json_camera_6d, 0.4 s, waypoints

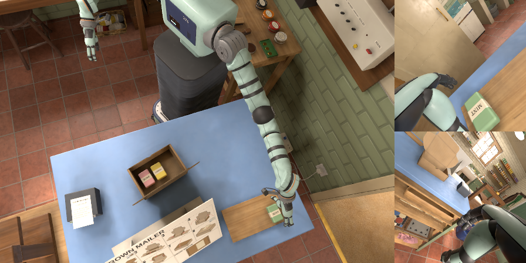R -462 -353 1160, -9 50 86, -2 86 -51, 52, tips 13 7 105, 18 72 106, 3 72 105. L 342 334 1070, -8 35 94, -40 -87 29, 81, tips 13 20 98, 18 -99 99, 4 -99 100. Base. Camera 2031, 8 -35 -93
{"right": {"position": [-0.462, -0.353, 1.160], "rotation": [0.996, 0.060, 0.067, -0.018, 0.862, -0.507], "gripper": 0.052, "thumb": [0.013, 0.007, 0.105], "index": [0.018, 0.072, 0.106], "middle": [0.003, 0.072, 0.105]}, "left": {"position": [0.342, 0.334, 1.070], "rotation": [-0.915, 0.347, -0.207, -0.396, -0.872, 0.288], "gripper": 0.081, "thumb": [0.013, 0.020, 0.098], "index": [0.018, -0.099, 0.099], "middle": [0.004, -0.099, 0.100]}, "base": [0.000, 0.000, 0.000]}

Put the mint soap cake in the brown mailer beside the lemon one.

{"right": {"position": [-0.462, -0.353, 1.160], "rotation": [0.996, 0.060, 0.067, -0.018, 0.862, -0.507], "gripper": 0.053, "thumb": [0.013, 0.007, 0.105], "index": [0.018, 0.071, 0.106], "middle": [0.003, 0.072, 0.105]}, "left": {"position": [0.339, 0.355, 1.123], "rotation": [-0.915, 0.347, -0.206, -0.396, -0.872, 0.289], "gripper": 0.081, "thumb": [0.013, 0.020, 0.098], "index": [0.018, -0.098, 0.099], "middle": [0.004, -0.100, 0.100]}, "base": [0.000, 0.000, 0.000]}
